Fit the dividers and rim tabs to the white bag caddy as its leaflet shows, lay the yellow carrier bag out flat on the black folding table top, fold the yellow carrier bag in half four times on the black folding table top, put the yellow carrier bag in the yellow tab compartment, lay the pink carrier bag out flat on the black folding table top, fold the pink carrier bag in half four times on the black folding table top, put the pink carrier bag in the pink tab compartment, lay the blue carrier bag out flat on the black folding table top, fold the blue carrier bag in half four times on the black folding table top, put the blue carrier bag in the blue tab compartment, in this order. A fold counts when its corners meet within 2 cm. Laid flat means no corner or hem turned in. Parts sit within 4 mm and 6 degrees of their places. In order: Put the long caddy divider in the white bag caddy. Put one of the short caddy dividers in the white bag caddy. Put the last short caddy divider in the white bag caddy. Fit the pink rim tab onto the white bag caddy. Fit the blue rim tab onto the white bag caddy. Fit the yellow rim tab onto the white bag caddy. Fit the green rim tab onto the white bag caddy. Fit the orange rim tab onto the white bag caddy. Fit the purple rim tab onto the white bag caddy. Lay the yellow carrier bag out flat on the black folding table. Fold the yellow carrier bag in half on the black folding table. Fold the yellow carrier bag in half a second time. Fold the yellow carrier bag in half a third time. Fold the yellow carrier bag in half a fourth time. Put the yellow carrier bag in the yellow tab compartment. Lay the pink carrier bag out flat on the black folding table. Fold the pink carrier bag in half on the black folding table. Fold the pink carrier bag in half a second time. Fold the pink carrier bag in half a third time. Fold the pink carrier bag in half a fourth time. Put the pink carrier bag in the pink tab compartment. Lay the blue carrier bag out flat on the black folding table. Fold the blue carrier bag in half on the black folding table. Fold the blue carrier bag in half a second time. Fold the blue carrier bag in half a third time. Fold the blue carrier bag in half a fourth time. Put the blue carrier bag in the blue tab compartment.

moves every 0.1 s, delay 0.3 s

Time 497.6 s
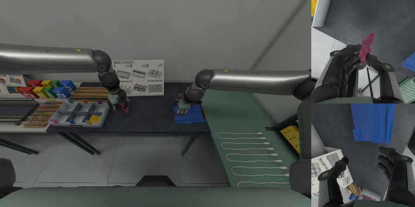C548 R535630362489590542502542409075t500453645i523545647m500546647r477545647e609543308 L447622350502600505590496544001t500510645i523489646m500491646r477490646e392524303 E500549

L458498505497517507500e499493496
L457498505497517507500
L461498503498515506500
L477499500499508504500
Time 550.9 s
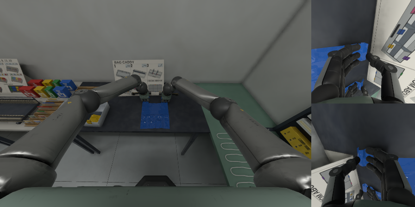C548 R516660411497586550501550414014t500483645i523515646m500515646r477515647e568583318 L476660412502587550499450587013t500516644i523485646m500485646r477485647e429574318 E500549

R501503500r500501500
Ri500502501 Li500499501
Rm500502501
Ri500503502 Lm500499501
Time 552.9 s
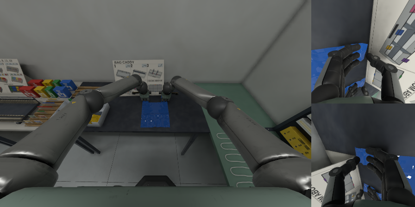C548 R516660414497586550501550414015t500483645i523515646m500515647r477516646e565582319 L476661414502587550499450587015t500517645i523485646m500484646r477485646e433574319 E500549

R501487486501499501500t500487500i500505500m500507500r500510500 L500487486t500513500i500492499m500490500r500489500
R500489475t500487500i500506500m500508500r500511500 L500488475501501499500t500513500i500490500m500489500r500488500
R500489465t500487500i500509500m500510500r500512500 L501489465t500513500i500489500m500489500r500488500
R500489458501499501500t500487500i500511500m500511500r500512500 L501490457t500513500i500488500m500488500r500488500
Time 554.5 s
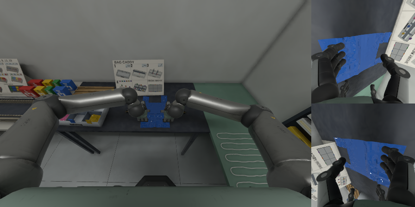C548 R517646359492583556501556417089t500446645i523553647m500552647r477552647e596583310 L478646358505583556499444583090t500555645i523447647m500447647r477447646e402573310 E500549

R499505470502500499500e481484515 L500506470502499501500e523491512
R500506478502500499500e481486512 L500507478503500500500e522492509
R500507485503500500500e486492508 L500507485504500499500e517493507
R500510488504500501500e491497504 L500509488504501499500e507507502
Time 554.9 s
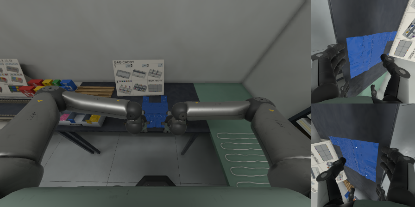C548 R517648342492580560501560420089t500446645i523553647m500552647r477552647e593576314 L478648342504580559499441580090t500555645i523447647m500447647r477447646e408566315 E500549

R499512490504499501500e500510498 L500512490504502499500
R499516492505498501500e509513493 L499516492504502498500
R500518493505498502500 L500519493505502497500
R500519493505499502500 L501520494505502497500
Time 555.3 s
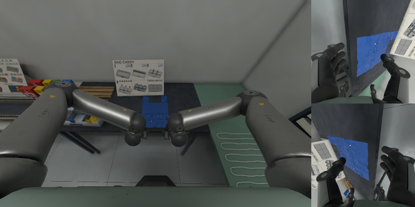C548 R518652335491577563501564423089t500446645i523553647m500552647r477553647e586572318 L478652335505577564499436577090t500555645i523447647m500447647r477447646e415565318 E500549

R500519495504499501500 L500519495504502498500
R500512498503499501500 L500512497503502498500
L500503499501501499500
hold
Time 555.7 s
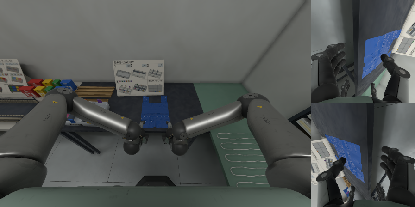C548 R518660333488572569501569428089t500446645i523553647m500552647r477553647e589574316 L478661332509572569499431572090t500555645i523447647m500447647r477447646e412569316 E500549

hold
R500499499
hold
R500501496 L500501496
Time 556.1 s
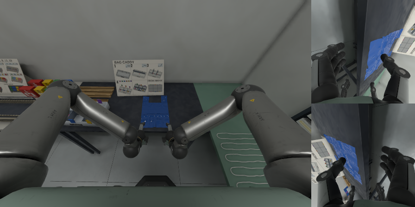C548 R518664332487570570500571430089t500446645i523553647m500552647r477553647e583567320 L478664332511570570499429571090t500555645i523447647m500447647r477447646e416564318 E500549

R500505490500499501500 L500505489500501499500
R500507493 L501507491500502498500
R501505507 L502505507500501499500
R502504519e479474508 L502504519
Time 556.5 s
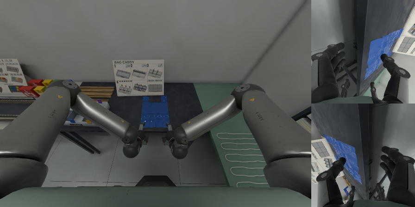C548 R518664332487570570500571430089t500446645i523553647m500552647r477553647e582567320 L478664332511570570499429571090t500555645i523447647m500447647r477447646e417564318 E500549

R502504522e484476506 L501505521e513485503
R501506518e490486503 L501507517e503495501
R501510509e497500500 L501510508e493506499
R500512502e505510498 L500511501e489513497
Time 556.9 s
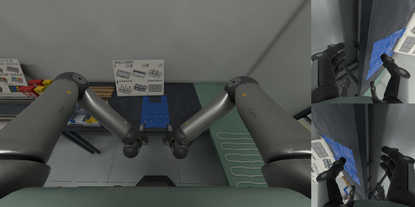C548 R518667334485569570500571430089t500446645i523553647m500552647r477553647e573559323 L478667334513570570499429571090t500555645i523447647m500447647r477447646e426556322 E500549

R500511499e509513497 L500511499e491514497
R500508499e507510498 L501508499e495509498
Rt500501500 Le499504498
Lt500497500
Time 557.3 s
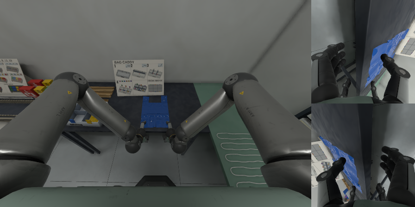C548 R519671339485570570500571430089t500446645i523553647m500552647r477553647e572559323 L479671338513570570499429571090t500555645i523447647m500447647r477447646e425558321 E500549

R500502500t500505501 Lt500496500
hold
R499501499t500507501 L499501499t500495501e497501499
R497501499t500508501 L497501499t500494501e492502498
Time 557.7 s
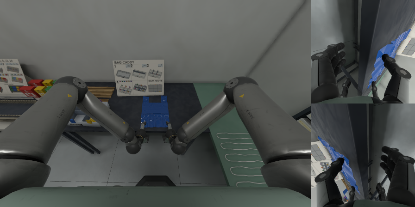C548 R518673340485569571500572430093t500441644i523553647m500552647r477553647e574561323 L479673339513570571499429570093t500558645i523447647m500447647r477447646e423561321 E500549

R496501497t500509501 L495501496e487505496
R496501490t500510501 L495501490t500493501e486507496
R497501484 L496502486e487510495
R498501483t500511501 L498501484t500492501e488510495
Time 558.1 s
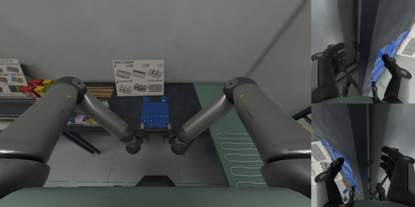C548 R518673340485569571500572430094t500441644i523553647m500552647r477553647e574562323 L478673339513570571499429570093t500558644i523447647m500447647r477447646e421561320 E500549

R499501483t500511501 L500502483t500491501e486515493
R500502483t500511501 L501502483t500491501e481520490
R501502483t500512501 L502502482t500490501e477526486
R500502483 L502502483499501499500e477533482
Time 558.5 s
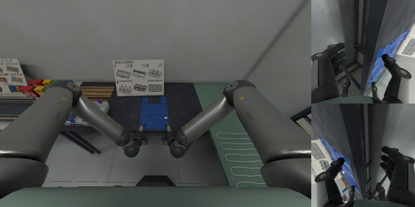C548 R517673335485569571500572430092t500442645i523553647m500552647r477553647e575565323 L477673334513570571499429570093t500558645i523447647m500447647r477447646e416565318 E500549

R500502485t500513501 L498502487499501500500t500489501e481531482
L496502493t500488501e490518489
Rt500513501 L498502497500500500500e497507496
Rt500513501 Lt500488501e497504497
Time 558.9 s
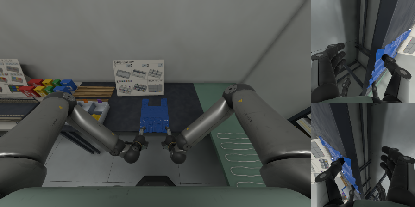C548 R517673329485569571500572430092t500443645i523553647m500552647r477553647e576568322 L478673328513570570499429571093t500558645i523447647m500447647r477447646e408575313 E500549

Lt500487501
Lt500489501r500501500
R502496503t500505501i500497500m500497500r500497500 L501497501t500496501i500504500m500503500r500504500
R503488510t500503501i500493500m500494500r500493500 L503488509t500498500i500507500m500507500r500508500
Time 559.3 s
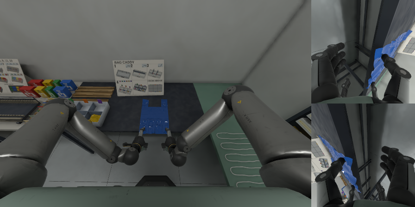C548 R517673327485569571500572431091t500444645i523553647m500552647r477553647e575569322 L477673327513569571499429570092t500557645i523447647m500447647r477447646e407579311 E500549

R503485518t500499500i500490500m500490500r500490500 L503485516t500501500i500510500m500510500r500510500
R502488522i500489500m500489500r500489500 L500488521i500511500m500512500r500512500
R501493518i500488500m500489500r500488500 L499493518i500512500m500512500r500512500
R500495510i500488500m500489500r500488500 L499495510i500512500m500512500r500512500
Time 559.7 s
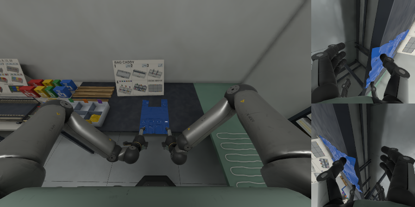C548 R517671329485569570500571430085t500448645i523550647m500550647r477550647e579567321 L478671329513570570499429570086t500553645i523450647m500450647r477450646e402580308 E500549

R500495502i500488500m500488500r500488500 L500495502i500512500m500512500r500512500
R500495498i500488500m500488500r500488500 L501495497i500512500m500512500r500512500
R500496495i500488500m500488500r500488500 L501496495i500512500m500512500r500512500
R500496495i500488500m500488500r500488500 L501496494i500512500m500512500r500512500
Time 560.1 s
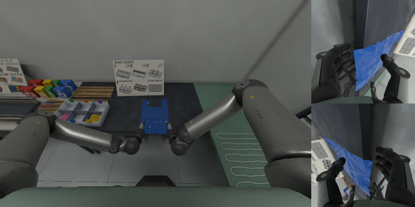C548 R518667337485570570501571430075t500445645i523537647m500538647r477537647e582562321 L478667336513570570499429571074t500555645i523463647m500463647r477464646e391585299 E500549

R500495495i500501500m500488500r500488500 L500495495i500499500m500512500r500511500
R500495495t500508500i500498499m500499499r500500499 L500495495t500492500i500500499m500499499r500498500
R500496496t500511500i500498499m500501499r500502499 L500496495t500489500i500500499m500498499r500497499
R500496496t500513500i500494499m500500499r500501499 L501496496t500486500i500505499m500500499r500499499
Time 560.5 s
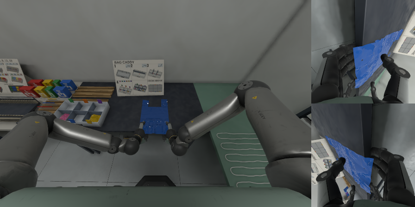C548 R518665336485570570500571429061t500445645i523526648m500524647r477523647e584563320 L478666335513570570499430571061t500555645i523475647m500477647r477477647e391584299 E500549

R500497496t500511499i500494499m500498499r500498499 L500498496i500505499
R500500497t500501500i500499500m500499501r500499501 L500501496t500499500i500501501m500501501r500500501
R500501497t500501500i500497501m500496501r500497501 Lt500499500i500502501m500503501r500503501
Rt500503500i500496500r500497500 L500500498t500497500i500504501m500504501r500503501
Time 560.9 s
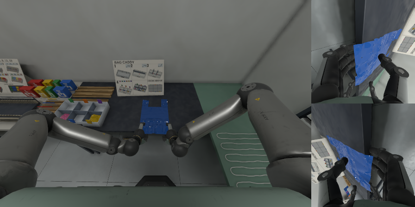C548 R518664334485570570500571430050t500454645i523523647m500521646r477521646e587565319 L478664334513570570499429571050t500546645i523476646m500479646r477479646e391582300 E500549

Rt500507500i500495500m500495500r500495500 Lt500493500i500506500m500505500r500505500
Rt500510500i500495500 Lt500490500i500506500r500504500
Rt500512500 Lt500488500r500503500
Rt500512500i500498500 Lt500488500
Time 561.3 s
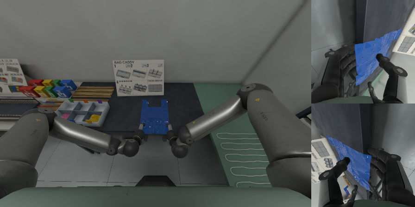C548 R518664333485570570500571430043t500458645i523520647m500518647r477518647e587565319 L478664333513570570499429571043t500542645i523479647m500482647r477481647e392582301 E500549

Rt500512500 Lt500488500
Rt500512500 Lt500493500i500504500m500502501r500502501
Rt500512500 Lt500497502m500503500
Rt500509497i500494498m500494498r500495498 Lt500497501m500504499r500503500
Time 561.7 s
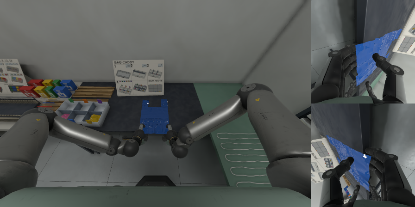C548 R518664333485570570500571430029t500469645i523515647m500515647r477515647e587565319 L478664333513570570499429571029t500531645i523485647m500485647r477485647e392582301 E500549

Rt500501500i500499500m500499500r500499500 Lt500496501i500504499m500505499r500504499
Rt500502500r500501500 Lt500494500i500505498m500504499
Rt500504499i500498499m500499500r500499500 Lt500494499m500504499
Ri500498499 Lt500494499i500505498m500504499
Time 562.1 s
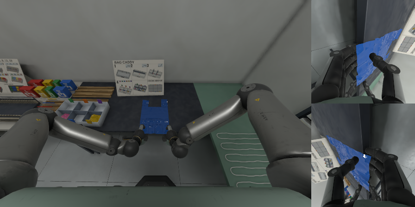C548 R518664333485570570500571430015t500481645i523514647m500514647r477514646e587565319 L478664333513570570499429571020t500525646i523487648m500487647r477487648e392582301 E500549

Rt500501500i500501500m500502500r500501500 Lt500494499i500505498r500501500
Lt500494499m500503499
Ri500502501 Lt500494499m500504499
Rm500501500 Lt500494499m500504499
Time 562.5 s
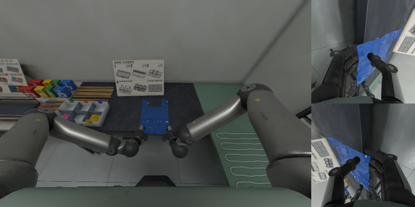C548 R518664333485570570500571430011t500483644i523513646m500513646r477513646e587566319 L478664333513570570499430571011t500520646i523488647m500491646r477490647e392582301 E500549

Lt500494499
Lt500495499i500503499m500505498
Li500502500
Rt500508500i500497500m500492499r500495501
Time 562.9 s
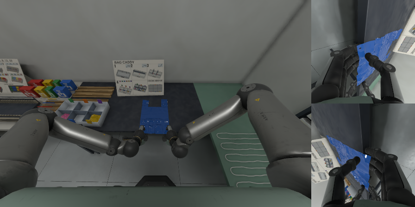C548 R518664333485570570500571430013t500484644i523514647m500515646r477514646e587565319 L478664332513570570499430571003t500513645i523489646m500492646r477490647e392582301 E500549

hold
Rr500496500
Ri500496499 Li500499500m500502499
Ri500495499m500495499 Lm500503499
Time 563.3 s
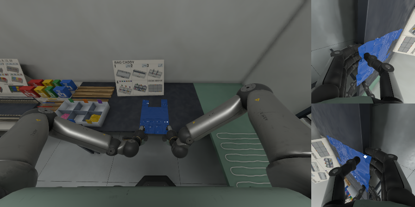C548 R518664333485570570500571430011t500484644i523514647m500513646r477514646e587565319 L478664332513570570499430571000t500510645i523489646m500493646r477490647e392582301 E500549

Ri500494498m500492498 Li500498500m500504498
Ri500493497m500490497 Li500498500
Ri500493496m500489496 Li500499500m500506498
Rm500488494 Li500501500m500505498
